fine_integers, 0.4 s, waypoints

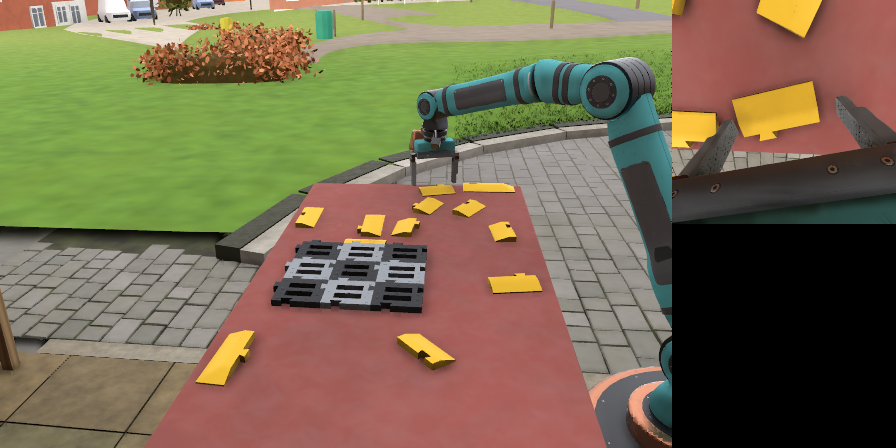R 704 -496 842, 0 0 -100, 92 39 0, 110. Base. Camera 468 1278 1407, 27 -89 -37, -96 -28 -4
70362,-49573,84161,-17348,-26152,-54,11000,0,0,0

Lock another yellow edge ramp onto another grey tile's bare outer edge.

70041,-51333,83361,-17260,-26193,44,11000,4,1,-2
